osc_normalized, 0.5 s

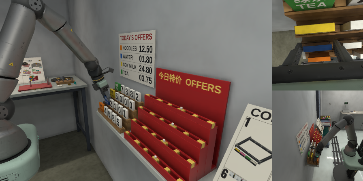R 515 189 93, 34 0 -94, 0 -100 0, 69. Base. Camera 184 -683 408, 50 82 -28, 85 -52 0

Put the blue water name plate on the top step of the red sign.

[0.000, 0.000, 0.000, 0.000, 0.000, 0.000, 0.13, 0.000, 0.000, 0.000]
